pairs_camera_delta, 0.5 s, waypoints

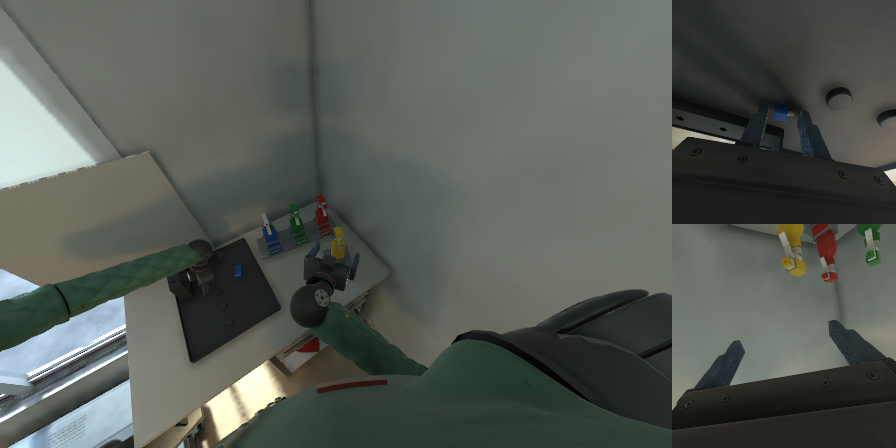R 3 85 661, 28 -43 86, -95 -23 19, 110. L -554 265 937, -25 79 55, 69 55 -48, 38. Base. Camera 901, 0 -66 -75

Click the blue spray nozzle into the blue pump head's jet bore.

L: position x=+0 y=+0 z=+0 rotation rx=-0.1 ry=+0.1 rz=-0.1 grip=-9 | base forward=+0 left=+0 turn_left=+0.0
